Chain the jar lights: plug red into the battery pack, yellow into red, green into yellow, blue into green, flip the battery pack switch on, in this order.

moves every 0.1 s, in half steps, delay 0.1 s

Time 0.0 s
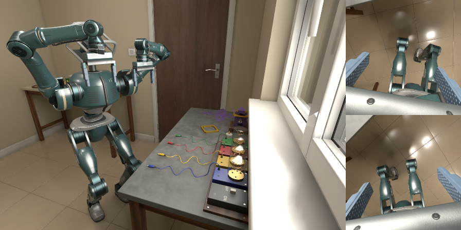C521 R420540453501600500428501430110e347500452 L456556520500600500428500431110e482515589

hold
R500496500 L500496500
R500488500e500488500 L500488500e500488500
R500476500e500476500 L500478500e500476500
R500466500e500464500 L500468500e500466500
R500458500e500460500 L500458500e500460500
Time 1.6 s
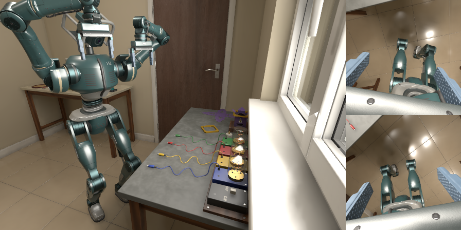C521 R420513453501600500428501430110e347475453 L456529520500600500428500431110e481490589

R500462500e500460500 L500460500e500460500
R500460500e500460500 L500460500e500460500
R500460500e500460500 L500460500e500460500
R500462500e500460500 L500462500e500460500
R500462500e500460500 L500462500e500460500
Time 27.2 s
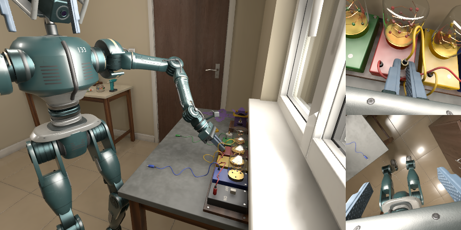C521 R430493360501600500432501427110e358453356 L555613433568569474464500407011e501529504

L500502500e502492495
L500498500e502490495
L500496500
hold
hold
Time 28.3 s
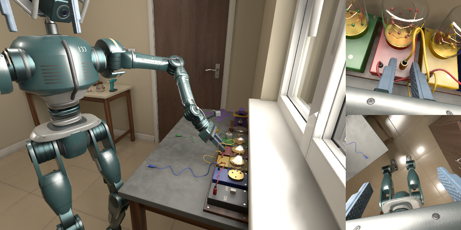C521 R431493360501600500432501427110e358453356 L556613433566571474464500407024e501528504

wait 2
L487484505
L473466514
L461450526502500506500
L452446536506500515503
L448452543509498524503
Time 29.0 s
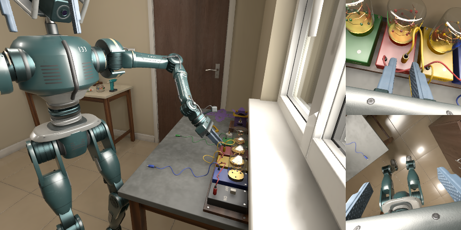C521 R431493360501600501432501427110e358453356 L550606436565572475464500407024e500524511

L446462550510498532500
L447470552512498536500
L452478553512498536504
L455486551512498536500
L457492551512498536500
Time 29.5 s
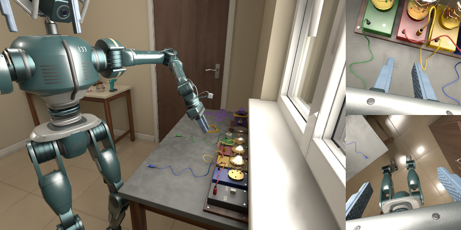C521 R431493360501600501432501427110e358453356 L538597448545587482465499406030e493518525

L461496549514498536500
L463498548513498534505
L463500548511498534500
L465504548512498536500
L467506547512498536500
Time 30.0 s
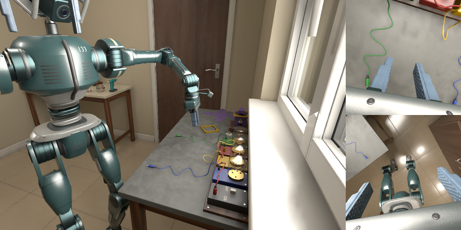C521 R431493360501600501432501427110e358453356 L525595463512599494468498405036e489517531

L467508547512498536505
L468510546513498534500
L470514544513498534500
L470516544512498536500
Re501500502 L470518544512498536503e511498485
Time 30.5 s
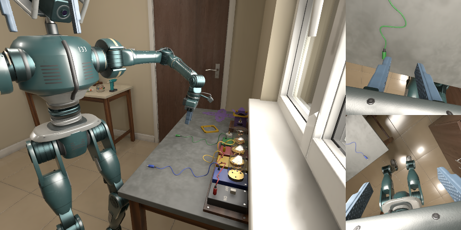C521 R431493360501600500432501427110e358453356 L517597475479598505470498405041e489518532

L473522542513498534500
L476522539512498532500
L474530538511498534500
L477536535511498534500
L484540530511498530500
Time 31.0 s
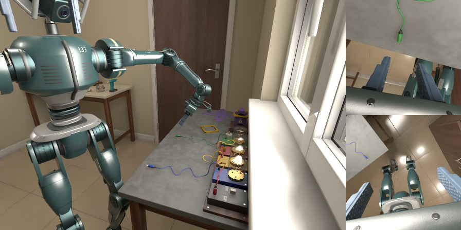C521 R431493360501600501432501427110e358453357 L510602486451586513472499404044e492519526

L487542522510500526500
L490540514506500517500
L496534506503500507500
L499520503
L500506500500500500500
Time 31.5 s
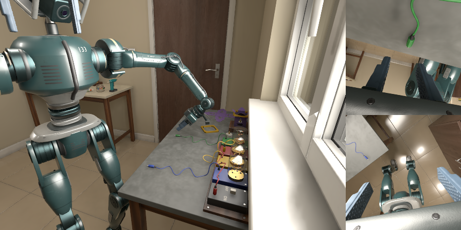C521 R431493360501600500432501427110e358453357 L506613492433571519473500404044e498525515

L500500500
hold
L500502500500500500495
L497510497500498500500
L496522495500496500484
L496530495500496500500
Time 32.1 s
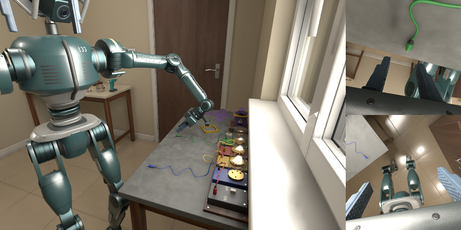C521 R431493360501600500432501427110e358453357 L505616491432571518474500403044e498526514

L496534495500496500483
L497530497
L499526498
L500518500
L499512498
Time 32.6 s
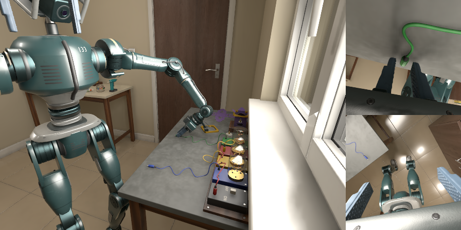C521 R431493360501600500432501427110e358453357 L505624491431571517476500403026e499530510

L500506500
L500502500
hold
L500502500500500500474
hold
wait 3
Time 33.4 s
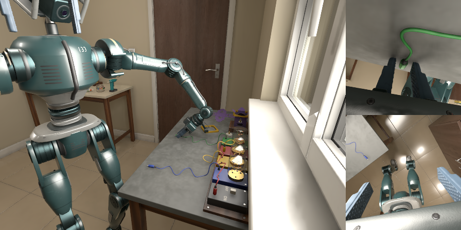C521 R431493360501600500432501427110e358453357 L505625490431571517476500403026e499531509

hold
hold
hold
hold
hold
L502480499500500496500
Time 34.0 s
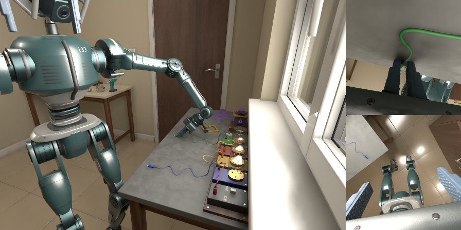C521 R431493360501600501432501427110e358453357 L505625490431571516476499403011e499531509

L504458494499500492500
L513440478495502482500
L521436464493502475500
L526438451490502468500
L532446443489502466500
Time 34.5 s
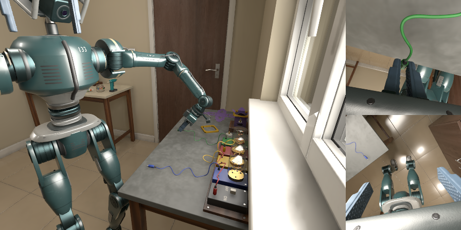C521 R431493360501600501432501427110e358453357 L508612485443581514475500403011e497523518

L534454438489502466500
L537462434489502466500
L538468432488504464500
L538472430486504464500
L538476430486502464500
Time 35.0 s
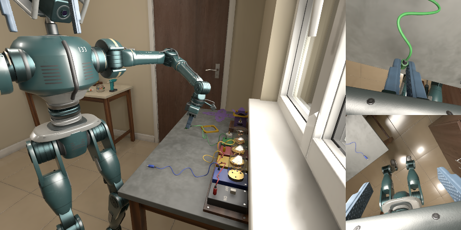C521 R431493360501600500432501427110e358453357 L518601467474596506472498404011e495518523

L539478429488502464500e511490483
L541480427488502464500e515488477
L539484429489502466500e513490473
L539488429488502464500e514494469
L539492429488504464500
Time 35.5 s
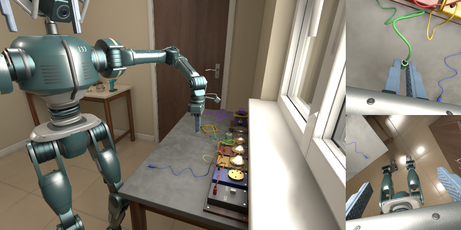C521 R431493360501600500432501427110e358452357 L529595448507600495470497405011e497516517

L539492429488504464500
L539496427488502464500
L538500430488502464500
L538504432488502464500
L537510434488502464500
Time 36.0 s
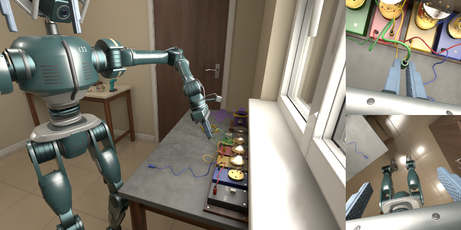C521 R431493360501600500432501427110e358453357 L538595430536592485467498406011e502517507

L536518437488504464500e512516446
L531526446489504466500
L525532454490502469500
L515540471495500481500
L509540484496500489500
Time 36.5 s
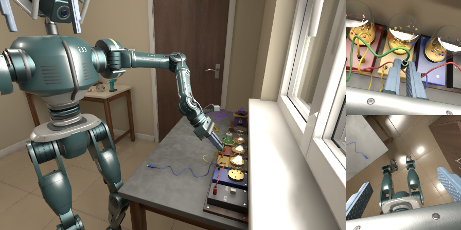C521 R431493360501600500432501427110e358453357 L547600414562574476464500407011e504523493

L504532494
L500520500
L501510502
hold
L500500500
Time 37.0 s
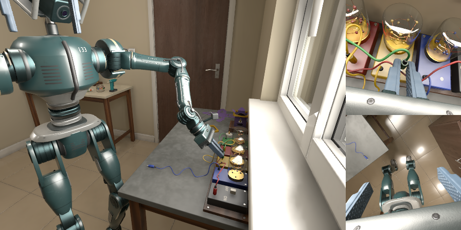C521 R431493360501600500432501427110e358453357 L548607412566571474464499407011e504528489

hold
L498500501
L498506501
L497512503
L498512501
L498512501
L500510500
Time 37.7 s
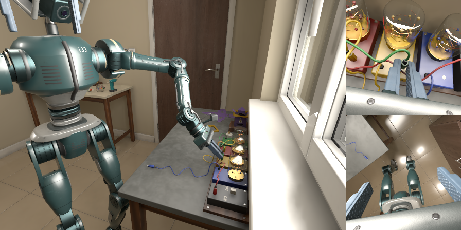C521 R431493360501600500432501427110e358453357 L547609412566571474464500407011e504529489

L500512500
L500512500502500499500
L498514501
L498518501
L497522503
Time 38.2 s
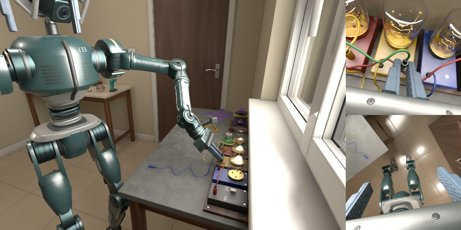C521 R431493360501600500432501427110e358453357 L547612412567570475464500407011e504531488

L497526503
L497532503
Le499502492
hold
hold
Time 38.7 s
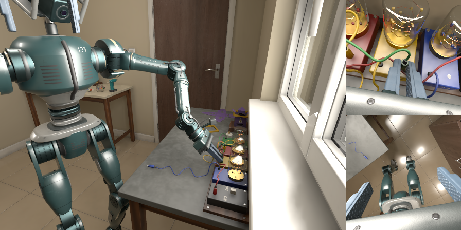C521 R430493360501600500432501427110e358453357 L547613412568569474464500407011e503532487

L495526504502502506500
hold
hold
L497518503
L498510501
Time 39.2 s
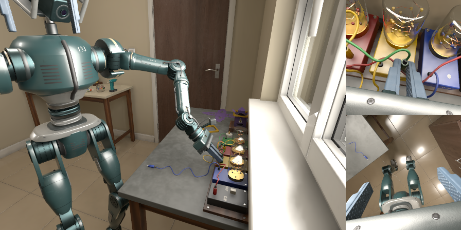C521 R431493360501600500432501427110e358452356 L547613412568569474464500407011e503532487

L498502501
L498498501
hold
hold
L500498500500500500513
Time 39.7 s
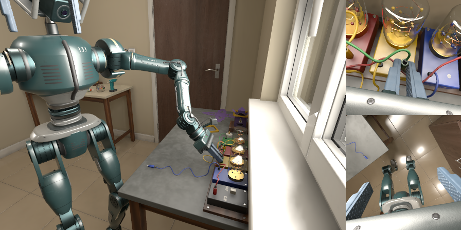C521 R431493360501600501432501427110e358453357 L547613412566571474464500407011e504531488

hold
L500500500
hold
hold
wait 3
L486482503
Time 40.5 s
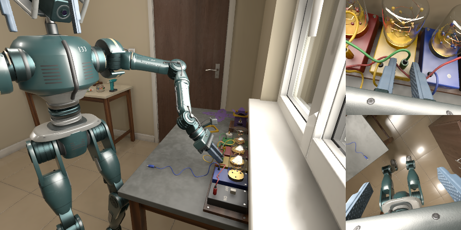C521 R431493360501600500432501427110e358452357 L547613412566571474464500407024e504531488

L471464509501500502500
L456450513503498507500
L442446516504498516503e502460529
L432452513507498525500
L426462513510496532500
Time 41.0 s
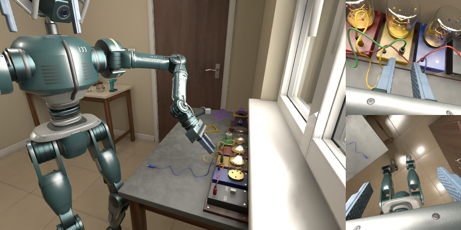C521 R431493360501600501432501427110e358453357 L536602415560576476464499407027e504525494

L427470511510496537500
L433480509510496537504
L434486508512496536500
L436492505512496536500
L438496505509496535500e503486490
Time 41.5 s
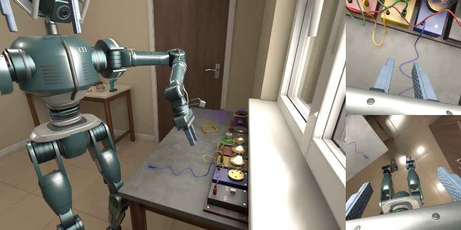C521 R431493360501600501432501427110e358453357 L518595418533593486468497405031e504518496

L439498504509496535505e502490489
L443500502512496536500
L443504502512496536500
L446506504509496535500
L446508504509496535505
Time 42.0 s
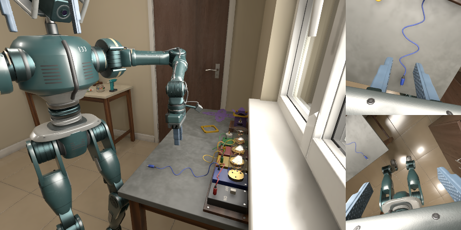C521 R431493360501600500432501427110e358452357 L503595419504600495472497404036e504517493

L448512503509496535500
L449514500509498535500
L449516500509498535500
L451518501510496537503
L453520501510496537500
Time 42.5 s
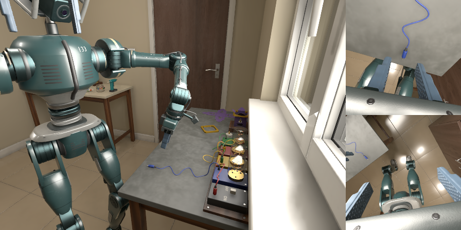C521 R431493360501600500432501427110e358452357 L487599419468595504477497403044e505522489

L456524502511496534500
L458532501511496534500
L461536500508496533500e494534474
L468540499508498531500
L475544501507498525500
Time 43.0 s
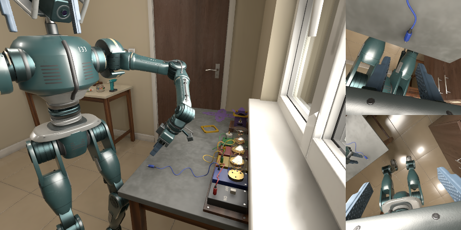C521 R431493360501600500432501427110e358453357 L476607419439579511481499402044e504531482

L484542502506498517500
L494534500504498509500
L497520499
hold
hold
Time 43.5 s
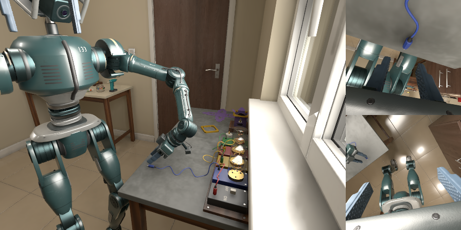C521 R431493360501600500432501427110e358453357 L473615419430570513483501402044e501539477

hold
L503510501500506500495
L501524502500510500484
L500532500500512500500
L500532500500510500496
L500530500
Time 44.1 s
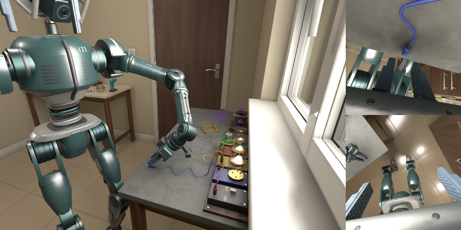C521 R431493360501600500432501427110e358453357 L473619419431571517477500403028e500541474

L500526500
L500518500
L500512500
hold
L500506500
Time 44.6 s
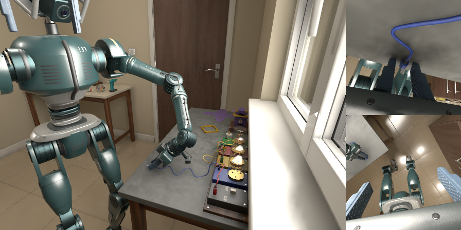C521 R431493360501600500432501427110e358453357 L473625419431570518475500403026e499545471

L500506500499500498474
hold
hold
hold
hold
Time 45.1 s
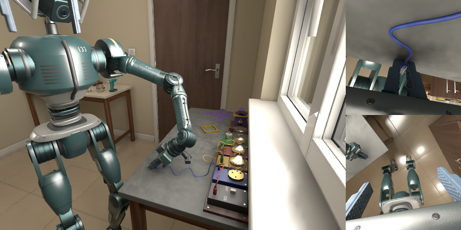C521 R431493360501600501432501427110e358453357 L473625419432571517475499403011e499545471

hold
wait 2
L505484507501502497500
L510460509499502492500e516464520
L525440510495500482500e524444534
L541436517493502475500e522440547
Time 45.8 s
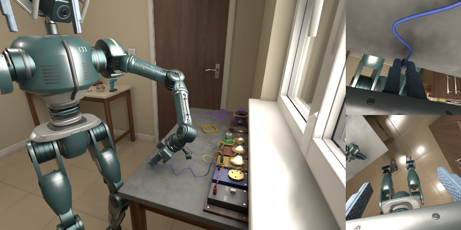C521 R431493360501600501432501427110e358453357 L475619420435574517474500403011e500541474

L557438521488502468500e518438559
L567444524489502466500e512442560
L573454528489502466500e506450560
L575460529488502464500e501456559
L578468530488502464500
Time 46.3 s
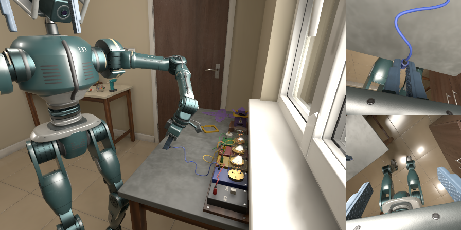C521 R431493360501600501432501427110e358453357 L492604427461592510472498404011e504526489

L580472531488502464500
L580476531491502465500
L580478531491502465500
L582480531488502464500
L582484531488504464500
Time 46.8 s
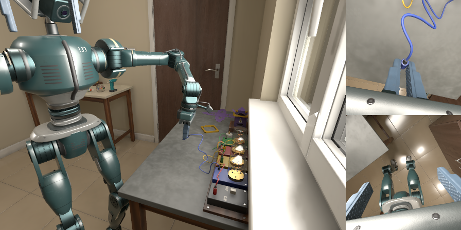C521 R431493360501600501432501427110e358453357 L514597435494600500470498405011e502519504

L582488531488504464500
L583490533488502464500e484494542
L583492533488502464500e483494541
L580496531488502464500
L580500531488502464500
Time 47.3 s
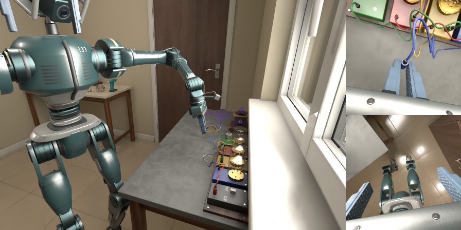C521 R431493360501600501432501427110e358453357 L536595444527596488466498406011e498517516

L579504532488502464500
L578512530488502464500
L575518529488502464500
L563526525489502466500
L550534519491502471500
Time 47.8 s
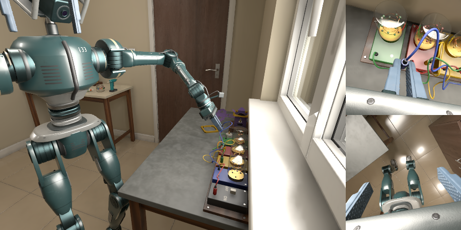C521 R431493360501600501432501427110e358453357 L557597452557579478464500407011e494520523

L532538511493500481500
L517540506496500489500
L508532503
L503520501
hold
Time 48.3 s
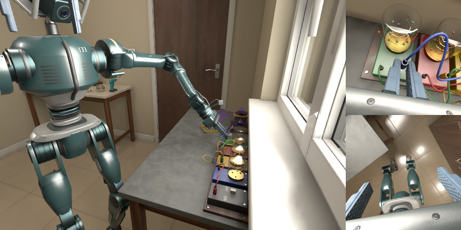C521 R431493360501600500432501427110e358453357 L563607454566571474464500407011e495525521

L500502500
hold
hold
L501506502
L500512500
L500514500
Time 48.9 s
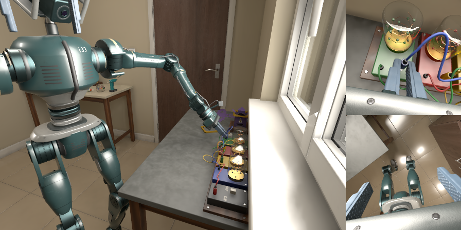C521 R431493360501600500432501427110e358453357 L563608454566571474464500407011e495525521

L500512500
L500510500
L500512500
L500512500
L498514501
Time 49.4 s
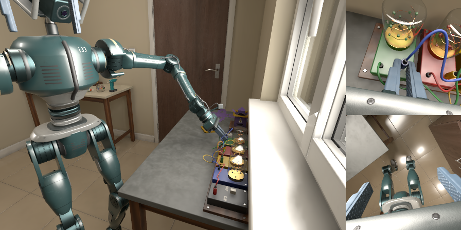C521 R431493360501600500432501427110e358453357 L563612454566571474464500407011e496527519

L498516501e505502490
L498520501
L498526501
L496530501
L496524501
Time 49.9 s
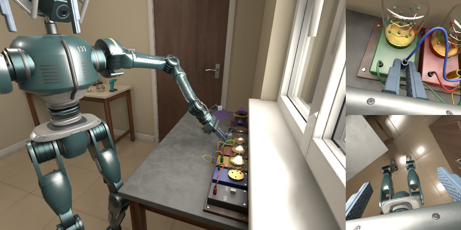C521 R431493360501600500432501427110e358452356 L563614454567569474464500407011e496527518

hold
hold
L498516501
L498508501
L500502500
L500498500
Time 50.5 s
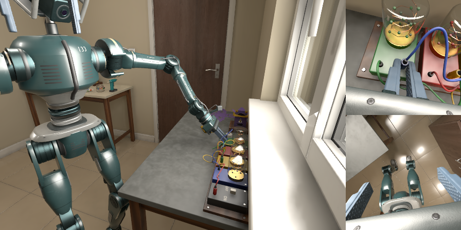C521 R431493360501600501432501427110e358453356 L563614454567570474464500407011e496528518

L500496500
hold
hold
L500498500500500500513
hold
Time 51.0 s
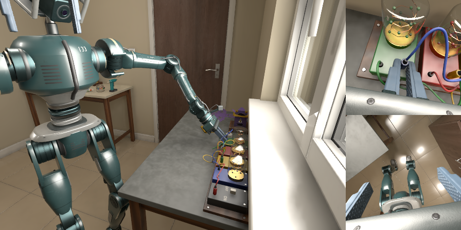C521 R431493360501600500432501427110e358452357 L564614454566571474464500407011e496527518

hold
hold
hold
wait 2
L491480499
L484458498
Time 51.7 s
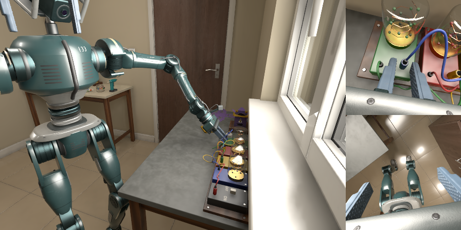C521 R431493360501600500432501427110e358452357 L564613454566571474464500407024e496527518

L475440486
L470430471500500500497
L469432447
L470438428500500500496
L474450414e525490454
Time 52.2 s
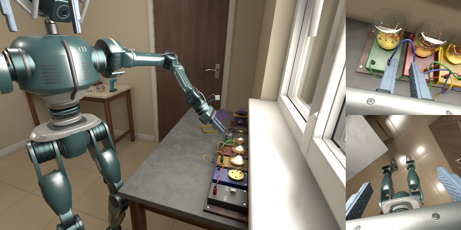C521 R431493360501600500432501427110e358452357 L557597448566571474464500407021e494522523

L479460405500500500495e530492439
L483470399e532498421
L485480399500500500497e529502414
L484490397e525502409
L488496395
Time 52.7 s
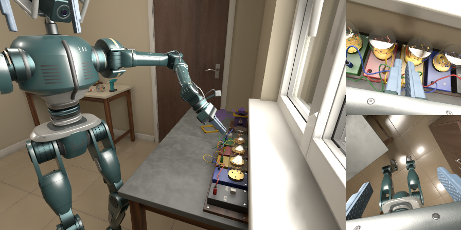C521 R431493360501600500432501427110e358452357 L551587422566571475464500407008e502521505

L491502397
L492510396500500500492
L493520398
L494528400
L498542405e480526398
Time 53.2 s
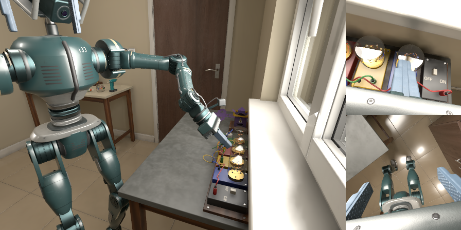C521 R431493360501600500432501427110e358453357 L549588397566571475464501407000e504525479

L500556415
L505566440
L506574466
L508564486
L507552495
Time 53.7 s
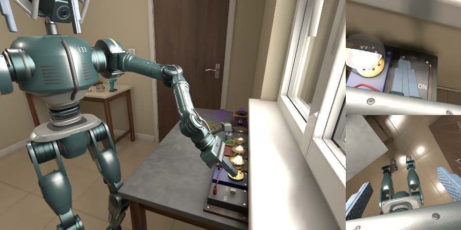C521 R431493360501600500432501427110e358453357 L549604375566571475464500407000e498535456

L506536500
L503524501
L502512499
L500504500
hold
